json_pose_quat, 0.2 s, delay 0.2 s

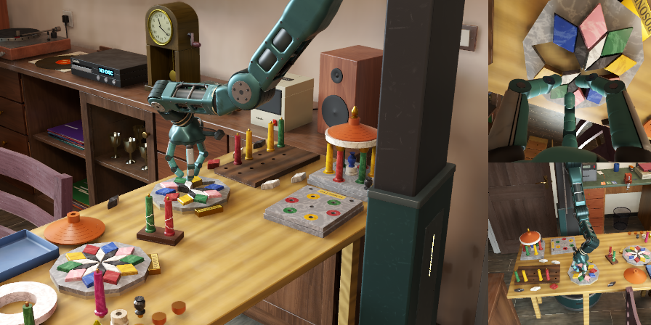R 517 -60 898, 0 0 -100, 24 97 0, 25, tips 0 -23 151, 17 10 151, -18 11 151. Base. Camera -544 1320 1615, 50 -78 -37, -84 -54 0
{"arm": {"position": [0.517, -0.060, 0.898], "rotation": [0.001, -0.121, -0.993, 0.000], "gripper": 0.025, "thumb": [0.000, -0.023, 0.151], "index": [0.017, 0.010, 0.151], "middle": [-0.018, 0.011, 0.151]}, "base": [0.000, 0.000, 0.000]}

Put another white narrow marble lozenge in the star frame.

{"arm": {"position": [0.451, -0.133, 0.904], "rotation": [0.000, -0.210, -0.978, -0.001], "gripper": 0.030, "thumb": [0.000, -0.024, 0.152], "index": [0.020, 0.011, 0.153], "middle": [-0.021, 0.012, 0.153]}}
